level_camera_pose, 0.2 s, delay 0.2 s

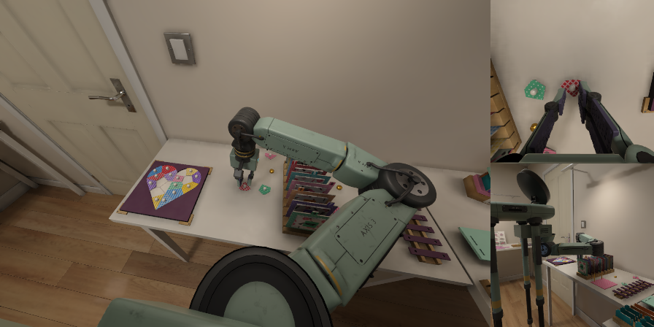R -1 494 361, 0 100 0, -97 0 25, 22. Base. Head 10 48. Camera 539, 0 74 67, 100 0 0
R500623340500600500403500525022 B500500500 E500500

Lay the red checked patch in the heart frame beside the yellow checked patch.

R500627340
